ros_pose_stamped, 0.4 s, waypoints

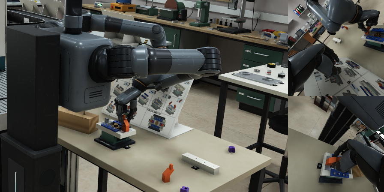R 294 -46 112, -2 -2 -100, -95 32 1, 4, tips 14 33 123, 25 62 124, 6 45 63, -14 42 56. L 560 6 209, 0 0 -100, 34 94 0, 19, tips 17 -29 123, 25 -64 125, 6 -64 125, -13 -41 67. Base. Camera -893 -1221 734, 71 64 -29, 69 -72 8
right_pose: {position: {x: 0.2937, y: -0.0465, z: 0.1125}, orientation: {x: 0.585, y: -0.811, z: 0.002, w: 0.011}}
right_gripper: {position: 0.0037}
right_thumb: {thumb_x: 0.0140, thumb_y: 0.0331, thumb_z: 0.1230}
right_index: {index_x: 0.0249, index_y: 0.0617, index_z: 0.1241}
right_middle: {middle_x: 0.0056, middle_y: 0.0447, middle_z: 0.0631}
right_ring: {ring_x: -0.0135, ring_y: 0.0424, ring_z: 0.0564}
left_pose: {position: {x: 0.5603, y: 0.0055, z: 0.2086}, orientation: {x: 0.174, y: 0.985, z: -0.001, w: 0.000}}
left_gripper: {position: 0.0185}
left_thumb: {thumb_x: 0.0169, thumb_y: -0.0292, thumb_z: 0.1233}
left_index: {index_x: 0.0251, index_y: -0.0640, index_z: 0.1247}
left_middle: {middle_x: 0.0056, middle_y: -0.0644, middle_z: 0.1249}
left_ring: {ring_x: -0.0131, ring_y: -0.0405, ring_z: 0.0665}
base: {forward: 0.0000, left: 0.0000, turn_left: 0.000}

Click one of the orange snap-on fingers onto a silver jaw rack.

right_pose: {position: {x: 0.2935, y: -0.0467, z: 0.1145}, orientation: {x: 0.586, y: -0.810, z: 0.003, w: 0.010}}
right_gripper: {position: 0.0074}
right_thumb: {thumb_x: 0.0137, thumb_y: 0.0297, thumb_z: 0.1233}
right_index: {index_x: 0.0250, index_y: 0.0645, index_z: 0.1242}
right_middle: {middle_x: 0.0056, middle_y: 0.0448, middle_z: 0.0631}
right_ring: {ring_x: -0.0133, ring_y: 0.0416, ring_z: 0.0568}
left_pose: {position: {x: 0.5598, y: 0.0057, z: 0.2084}, orientation: {x: 0.172, y: 0.985, z: -0.001, w: 0.000}}
left_gripper: {position: 0.0198}
left_thumb: {thumb_x: 0.0170, thumb_y: -0.0288, thumb_z: 0.1231}
left_index: {index_x: 0.0247, index_y: -0.0646, index_z: 0.1247}
left_middle: {middle_x: 0.0056, middle_y: -0.0643, middle_z: 0.1250}
left_ring: {ring_x: -0.0133, ring_y: -0.0407, ring_z: 0.0666}
base: {forward: 0.0000, left: 0.0000, turn_left: -0.001}
